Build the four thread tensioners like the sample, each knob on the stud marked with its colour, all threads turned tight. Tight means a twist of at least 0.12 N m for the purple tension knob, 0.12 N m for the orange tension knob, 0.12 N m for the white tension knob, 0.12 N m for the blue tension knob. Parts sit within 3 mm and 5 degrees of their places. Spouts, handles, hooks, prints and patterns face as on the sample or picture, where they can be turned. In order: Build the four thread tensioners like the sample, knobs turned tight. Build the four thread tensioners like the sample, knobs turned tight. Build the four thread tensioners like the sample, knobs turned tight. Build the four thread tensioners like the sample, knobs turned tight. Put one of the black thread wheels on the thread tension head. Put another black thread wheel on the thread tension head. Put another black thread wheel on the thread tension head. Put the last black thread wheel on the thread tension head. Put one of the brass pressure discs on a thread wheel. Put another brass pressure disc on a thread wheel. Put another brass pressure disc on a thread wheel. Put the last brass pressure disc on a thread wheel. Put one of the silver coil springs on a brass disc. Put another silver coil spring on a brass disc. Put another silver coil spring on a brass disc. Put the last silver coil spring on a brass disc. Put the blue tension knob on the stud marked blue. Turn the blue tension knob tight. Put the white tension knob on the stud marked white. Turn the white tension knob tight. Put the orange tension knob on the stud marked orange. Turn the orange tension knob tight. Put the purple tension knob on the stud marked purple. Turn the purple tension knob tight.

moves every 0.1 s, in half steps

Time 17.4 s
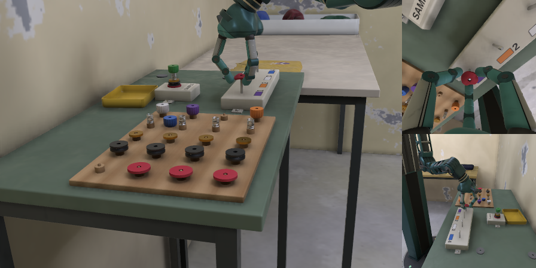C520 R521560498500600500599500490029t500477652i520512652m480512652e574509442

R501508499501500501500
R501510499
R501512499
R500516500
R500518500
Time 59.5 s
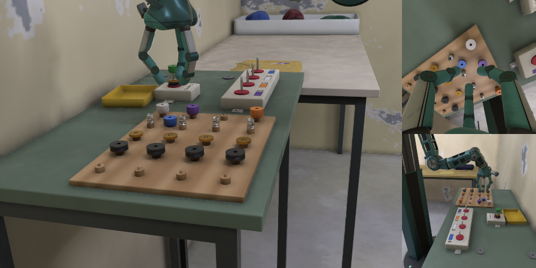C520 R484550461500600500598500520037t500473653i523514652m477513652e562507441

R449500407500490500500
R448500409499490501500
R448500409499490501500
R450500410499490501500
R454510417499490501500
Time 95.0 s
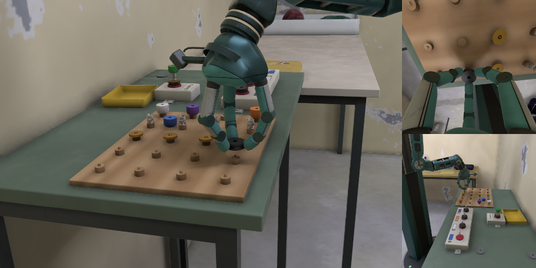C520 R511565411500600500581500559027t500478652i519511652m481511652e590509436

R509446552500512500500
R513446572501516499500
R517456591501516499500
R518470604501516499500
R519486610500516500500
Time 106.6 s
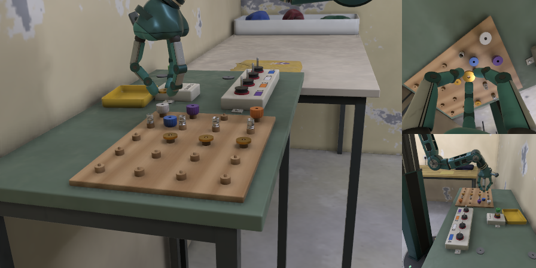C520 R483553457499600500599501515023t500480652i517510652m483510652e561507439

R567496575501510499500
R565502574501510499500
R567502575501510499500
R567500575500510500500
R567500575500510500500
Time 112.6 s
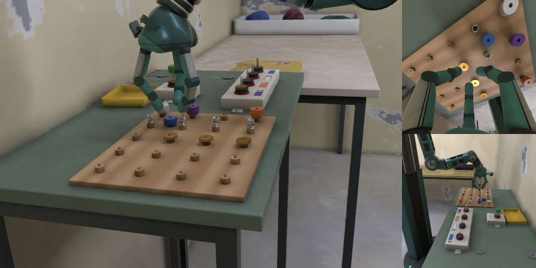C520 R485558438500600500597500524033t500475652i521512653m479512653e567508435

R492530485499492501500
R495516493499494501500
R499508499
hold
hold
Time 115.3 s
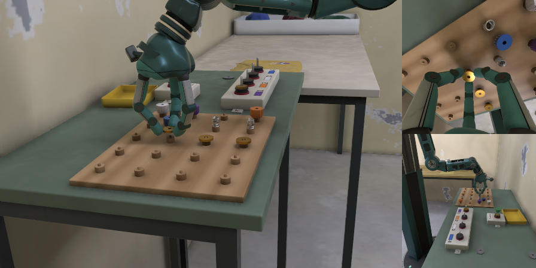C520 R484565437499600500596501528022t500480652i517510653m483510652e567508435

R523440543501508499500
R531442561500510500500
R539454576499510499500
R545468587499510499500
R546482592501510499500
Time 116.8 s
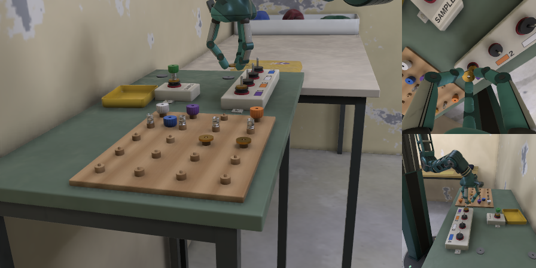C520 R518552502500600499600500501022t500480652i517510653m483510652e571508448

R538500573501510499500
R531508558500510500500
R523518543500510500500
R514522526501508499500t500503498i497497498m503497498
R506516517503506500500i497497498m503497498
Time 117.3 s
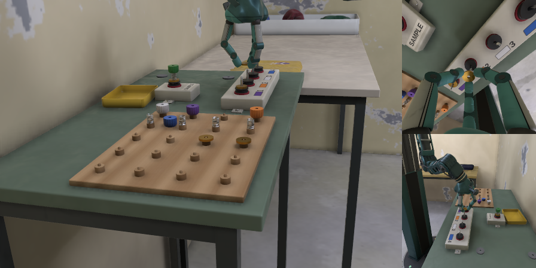C520 R526555516500600499600500492022t500480652i517510653m483510652e570506455

R503508508i497497499m503497499
R501504501t500503499i497497498m503497499
Ri497497499m503497499
Ri496496498m503497498
Ri497497498m503497498
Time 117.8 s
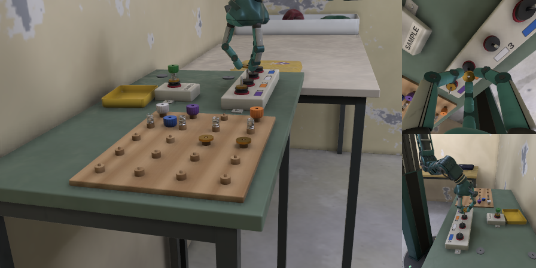C520 R526556517500600500600500491022t500480652i517510653m483510653e570506455

Ri497497498m503497498
Ri497497498
R500502500i497497499m503497499
R500506500i497497499m503497499
R500508500i497497499m503497499
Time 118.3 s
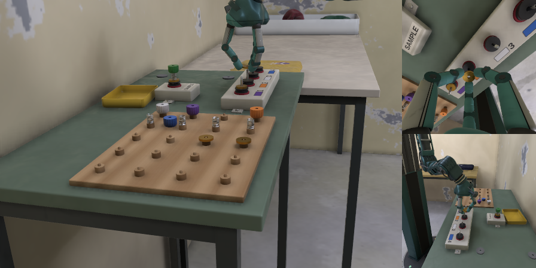C520 R526557517500600500600500491022t500480652i517510653m483510653e570506455

R500508500i496496498m503497498
R500510500i496496498m503497498
R500514500i497496498m503497498
R500518500i497496498m503497499
R500522500i497496498m503497499
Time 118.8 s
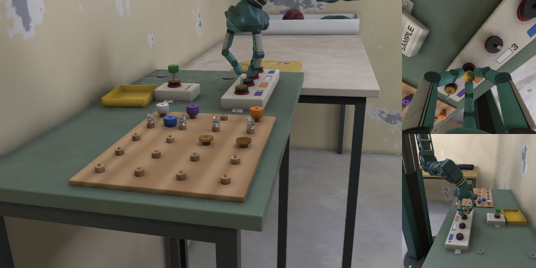C520 R526560517500600500600500491022t500480652i517510652m483510652e570506455

R500520500i497497498
R500514500i498497499m502498499
R500506500500502500500t500501500i499499500m501499500
R500502500t500499500i501500500m499500500
Rt500498500m499501500
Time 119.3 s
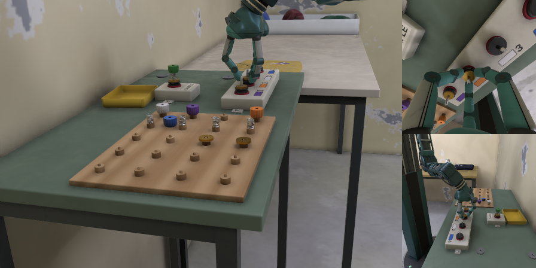C520 R526563517500600500600500490024t500480652i517510653m483510653e570506455

Rt500498500i502501500m498501500
Rt500497500i502501500m497502500
Rt500498500i502501500
Ri502501500m497502500
Ri502501500
hold
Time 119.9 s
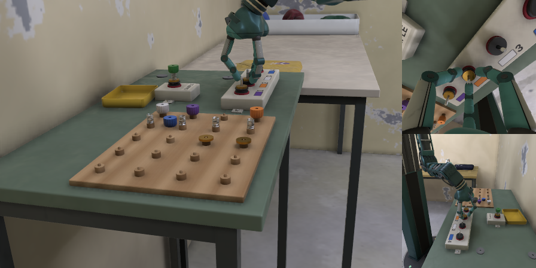C520 R526563517500600500600500490031t500476652i520512653m479512653e570506455

hold
R500488500t500499501
R499474499
R497456489500496500500
R493444475500492500500
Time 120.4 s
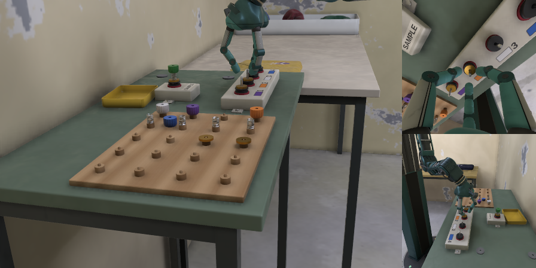C520 R526556515500600500600500492033t500475653i521512653m478513653e570506454

R485450454500490500500
R479466434499490499500
R475482418499490499500
R474494408500488500500
R471500405500488500500
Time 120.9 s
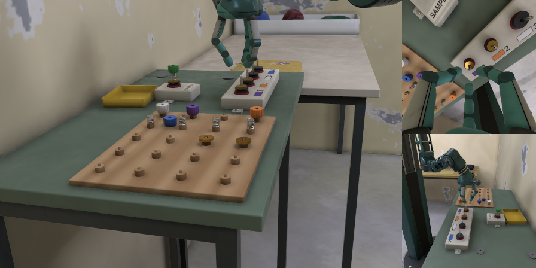C520 R520550496500600501600500502033t500475653i521512653m478513653e573509444

R469500404499488501500
R470500402499488501500
R472502403499488501500
R471502405499490499500
R471500405499490499500
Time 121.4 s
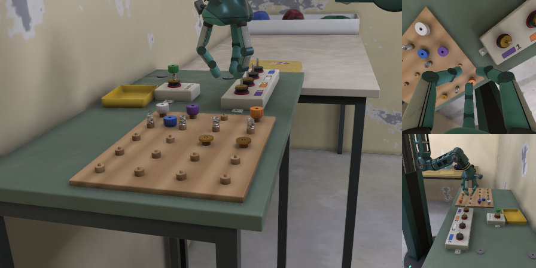C520 R512550470501600501599499512033t500475653i521512653m478513653e579509434

R471500405499488501500
R472500403499488501500
R472500403499488501500
R471502405499490501500
R472512412499490501500
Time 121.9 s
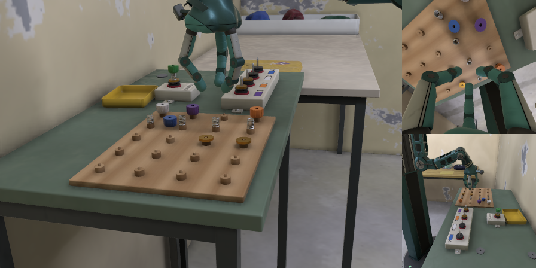C520 R504551445500600501597500523033t500475653i521512653m478513653e583509433

R476524423499488501500
R480538439499488499500
R485546454499488499500
R492542471499490501500
R496530483499492501500
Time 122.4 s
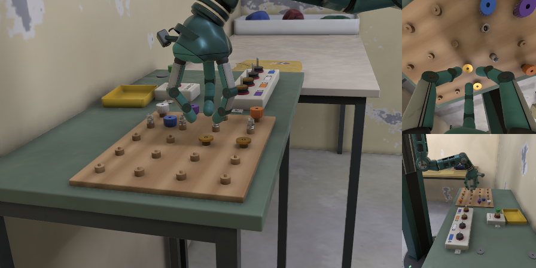C520 R500561432500600500595500532033t500475653i521512653m478513653e582509433

R498518493
R499508499
hold
hold
R501510501
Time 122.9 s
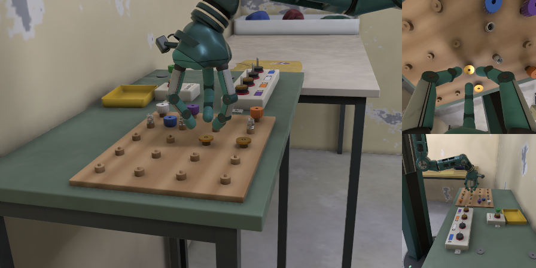C520 R499562431500600500594500533033t500475653i521512653m478513653e582509434

R501520501
R501528501
R500530500
R500526500
R500516500
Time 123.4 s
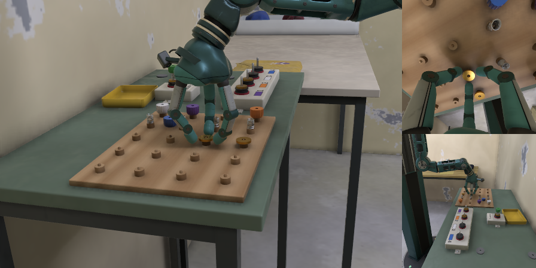C520 R500569431500600500594500533033t500475653i521512653m478513653e582509433

hold
hold
Rt500504500i497498500m503498500
Rt500506500i495497500m505497500
hold
Rt500503499i496498499m504498499
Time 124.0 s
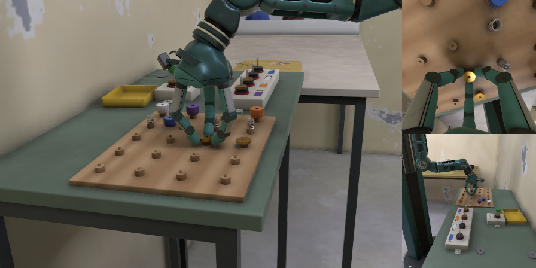C520 R500570431500600500594500533024t500480653i518510653m482510653e582509433

Rt500504498i496498498m505497498
Rt500505498i495497498
Rm505497498
hold
hold
R500492500
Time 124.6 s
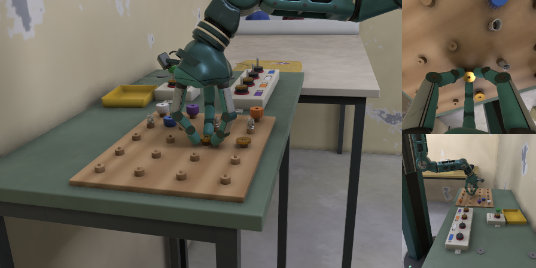C520 R499570431500600500594500533022t500481652i517510653m483510653e582509433

R500482503
R503464514500502500500
R508448527500506500500
R515440549500508500500
R520440570500510500500
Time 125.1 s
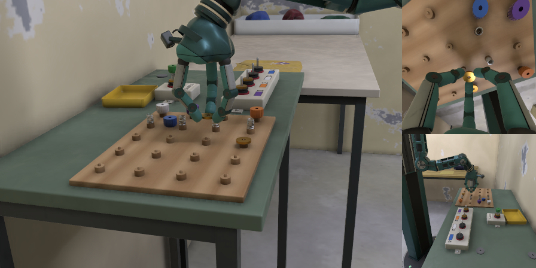C520 R501559437500600500595500530022t500481652i517510653m483510653e583509433

R526452587500510500500
R531468599501510499500
R531484605501510499500
R530494606501510499500
R530500606501510499500
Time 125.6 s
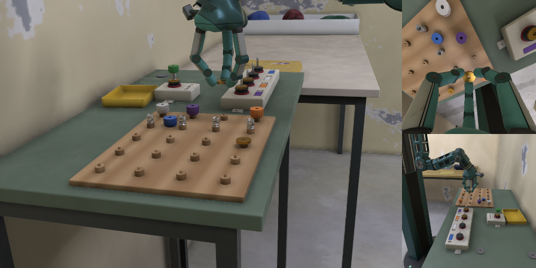C520 R508552460500600500598501522022t500481652i517510653m483510653e581509433

R531502605501510499500
R531500605500510500500
R533500603500510500500
R531500605501510499500
R530500604501510499500
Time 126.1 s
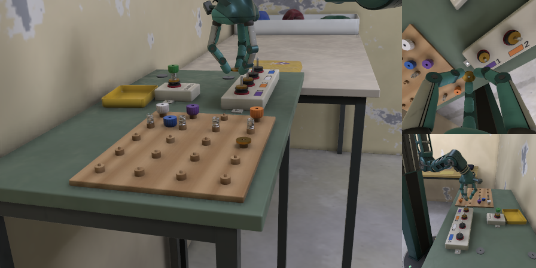C520 R517552488499600499599501513022t500481652i517510653m483510653e574509441

R530500604501510499500
R531500605501510499500
R531498605503510500500
R531498602503510500500
R529500595501510499500
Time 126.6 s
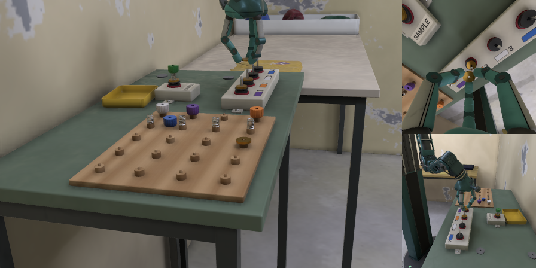C520 R526552518500600500600500503022t500481652i517510653m483510653e569505459

R526502584501510499500
R520510567500510500500
R515518549500510500500
R508518532503510500500
R505516518503508500500
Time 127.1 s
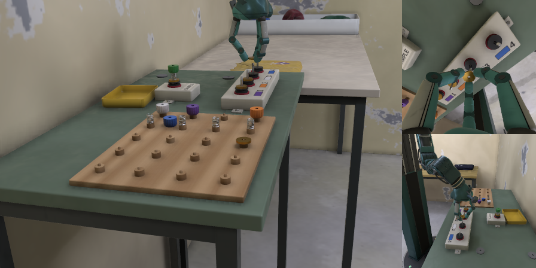C520 R531555534500600500600500493022t500481652i517510653m483510653e568500470

R502510507
hold
hold
hold
R500502500
R500506500
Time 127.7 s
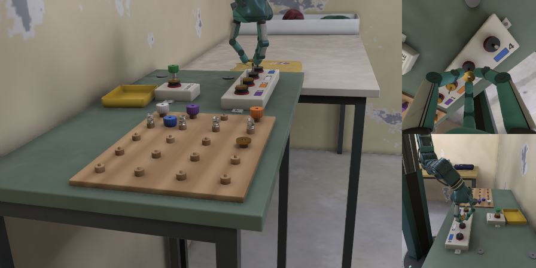C520 R532556535500600500600500492022t500481652i517510653m483510653e568500471

R500508500
R500508500
R500510500
R500514500
R500518500
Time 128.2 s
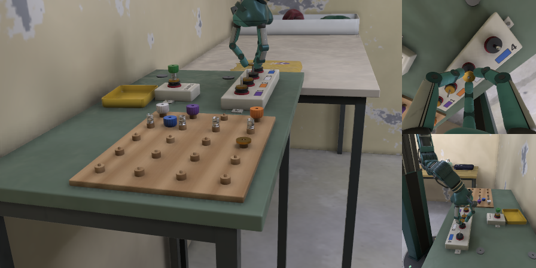C520 R532559535500600500600500492022t500481652i517510653m483510653e568500471

R500520500
R500520500
R500514500t500503499i496498498m504498498
R500508500t500501500i499499500m501499500
Rt500499500i501500500m499500500
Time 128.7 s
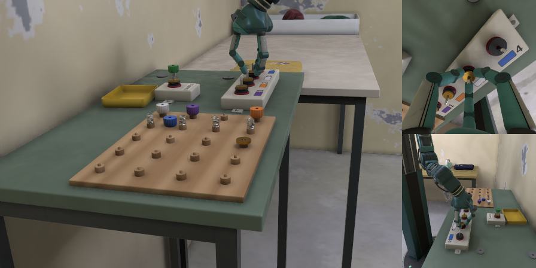C520 R532563535500600500600500492022t500481653i517510653m482510653e568500471

R500500500t500499500i501501500m499501500
Rt500498500i502501500m498501500
Rt500497500i502501500m498501500
Rt500496500i504502500m497502500
hold
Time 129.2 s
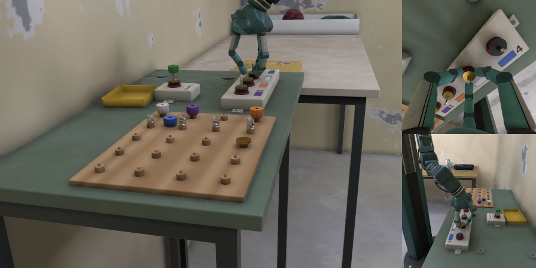C520 R532563536500600500600500492029t500477653i519511653m480512653e568500471

hold
hold
hold
hold
R500488500
R500474497
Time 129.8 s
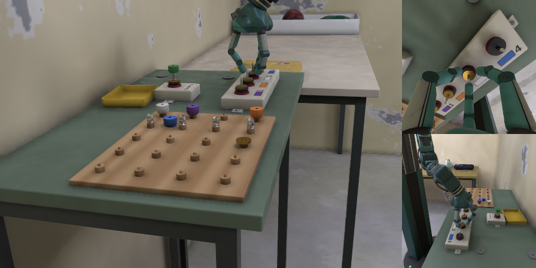C520 R532562536500600500600500492033t500475653i522513653m478513653e568500471

R498456487500498500500
R495446471500494500500
R492450447499490499500
R490466425499490499500
R488482407500490500500
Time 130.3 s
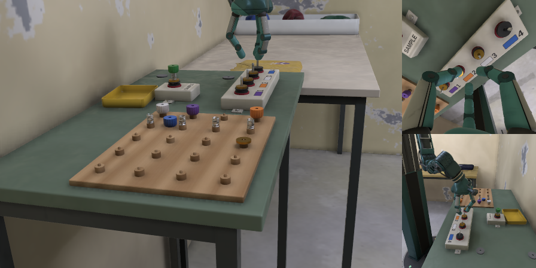C520 R530550523500600501600500498033t500475653i522513653m478513653e569504463

R486494397500488500500
R486500392497488500500
R484502390497490500500
R484502390499490501500
R486500392500488500500
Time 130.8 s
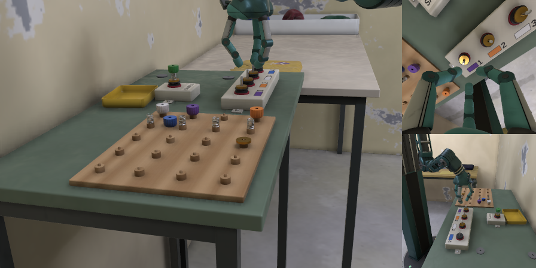C520 R526550497500600500600500508033t500475653i522513653m478513653e575509442

R486500392499488499500
R484500390497488500500
R484500390499490501500
R486500392499490501500
R486500392499488501500
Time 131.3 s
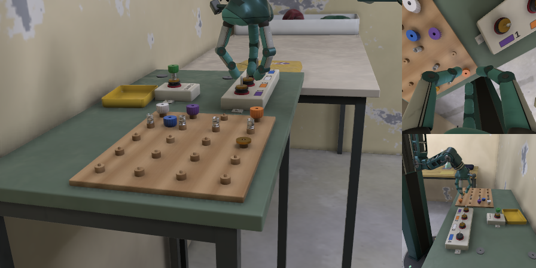C520 R521550465500600500598500519033t500475653i522513653m478513653e586509428

R486500392499488501500
R484502393500490500500
R484504393499490499500
R486512400497488500500
R486522411499488501500
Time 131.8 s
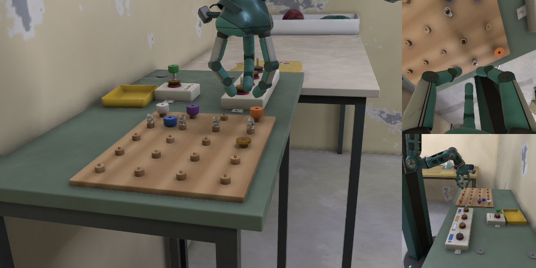C520 R517552437500600501596499529033t500475653i522513653m478513653e597508430

R490538428499488501500
R492548447497488500500
R496544466497490500500
R496530480499492501500
R500516492
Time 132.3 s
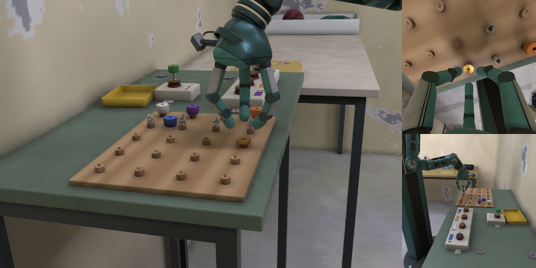C520 R515562427500600500593500537033t500475653i522513653m478513653e598508434

R500508497
hold
hold
hold
R499510501
R500520503
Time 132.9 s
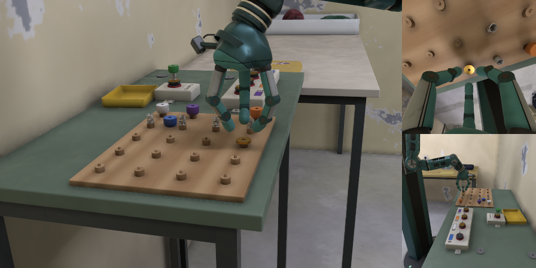C520 R515563427500600500593500537033t500475653i522513653m478513653e598507434

R501528501
R500532500
R500526500
R500514500
R500506500
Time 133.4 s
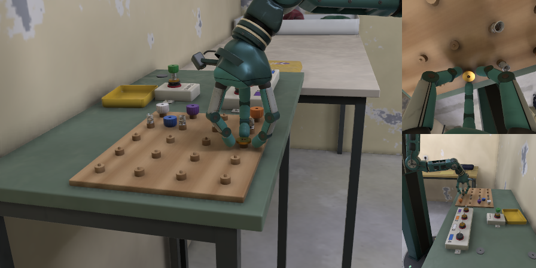C520 R515569427500600500593500537033t500475653i522513653m478513653e598508434

hold
hold
Rt500504500i497498500m504498500
Rt500506500i495497500m505497500
Rm505497500
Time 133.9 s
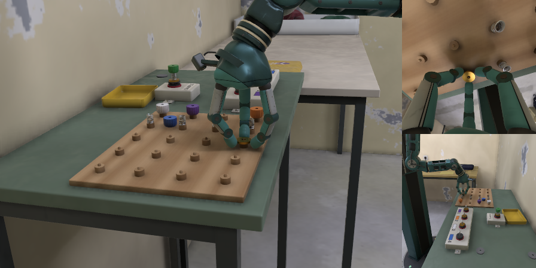C520 R515570427500600500593500537025t500480653i519511653m481511653e598508434

Rt500504498i496497498m505497498
Rt500504498i495497497m505497497
Rt500505498i495497498m506497497
Rt500504499m505497498
hold
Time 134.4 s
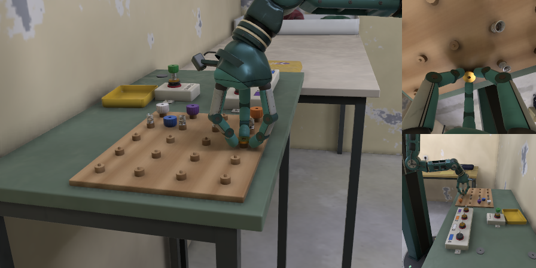C520 R515570427500600500593500537022t500481652i517510652m483510652e598508434

hold
R500492500
R500480503
R502462513500502500500
R505448527500506500500
R509442549500510500500
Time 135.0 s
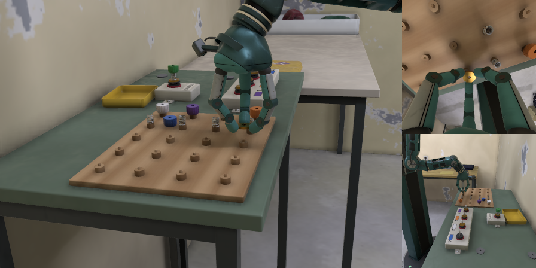C520 R516562430500600500593501536022t500481652i517510653m483510652e599507433

R511442570501512499500
R514452589501512499500
R514466600500512500500
R516484604500510500500
R517496605501510499500
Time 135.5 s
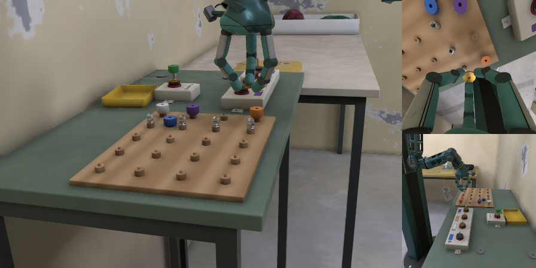C520 R520552453499600499597501526022t500481652i517510653m483510652e594508426

R517500605501512499500
R516500607501512499500
R516500607501512499500
R517500605501512499500
R517500605501512499500
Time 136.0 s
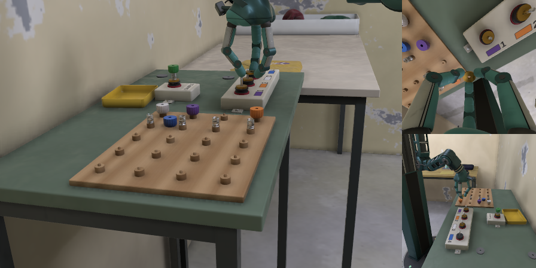C520 R524552478500600499599500516022t500481652i517510653m483510652e581509432

R517500605501512499500
R517500605501512499500
R518500604500512500500
R517498605500510500500
R517498605501510499500
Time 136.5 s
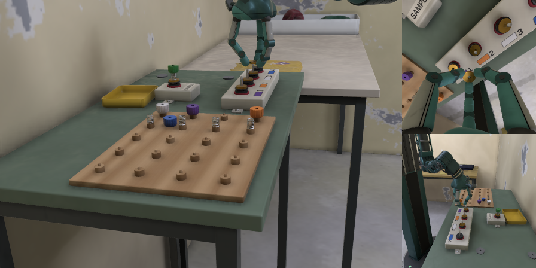C520 R530552509500600499600500505022t500481652i517510653m483510652e572507451

R516500604503512500500
R517500605503512500500
R517498605501512499500
R517498603500512500500
R515500596501512501500
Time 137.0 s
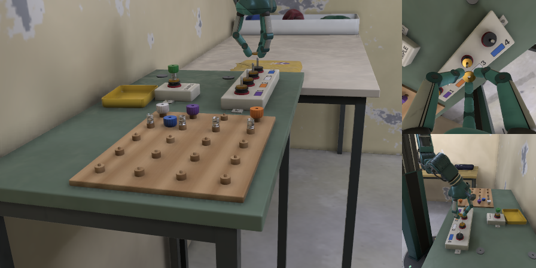C520 R534552537500600499600500494022t500481652i517510653m483510652e569499473

R513502583503512500500
R510510566503512500500
R508518551501510499500
R506520532500510500500
R504516517501508501500
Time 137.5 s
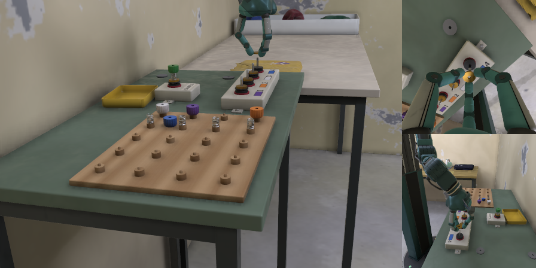C520 R537555553500600499599500484022t500481652i517510653m483510652e568490486

R502510507
hold
hold
hold
hold
R497502500
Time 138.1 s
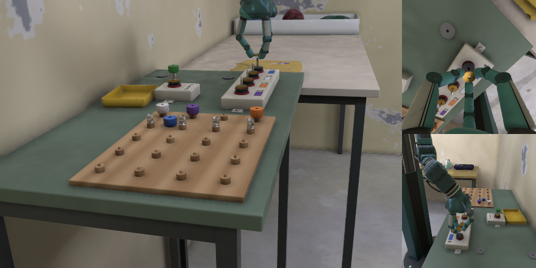C520 R537556554500600500598500482022t500481652i517510653m483510652e568490487

R497504500
R497504500
R499502499500502500500
R500504500
R500508500
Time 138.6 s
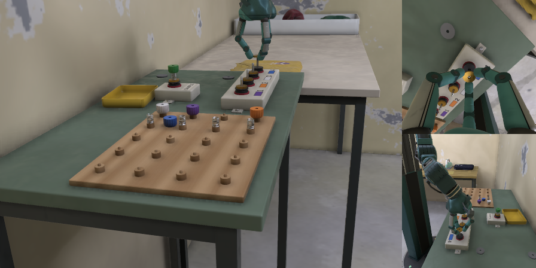C520 R537557554500600500598500481022t500481652i517510653m483510652e568490487

R500512500
R500514500
R500518500
R500520500
R501520499
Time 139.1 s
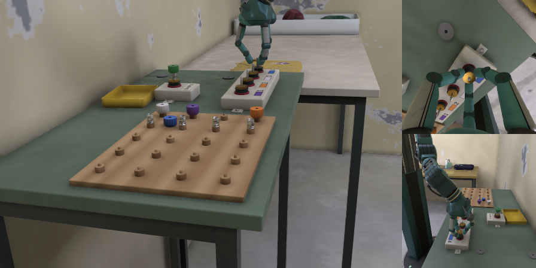C520 R537561554500600500598500481022t500482652i517510652m483510653e568489488

R500520500t500503499i497498499m503498499
R499510501t500501499i499499499m501499499
Rt500499500i500500499m499500500
Ri501501500
Rt500498500i502501500m499501500
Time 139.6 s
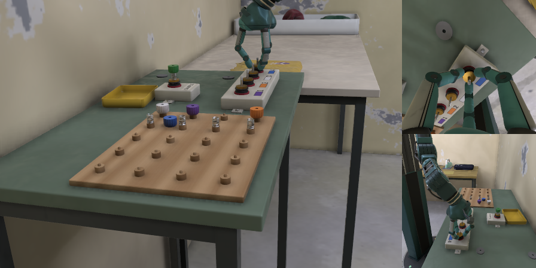C520 R537563554500600500598500481024t500481652i518510652m482511653e568489488

Rt500497500i502501500m498501500
Rt500496500i503502500m497502500
hold
Rt500498500
hold
hold
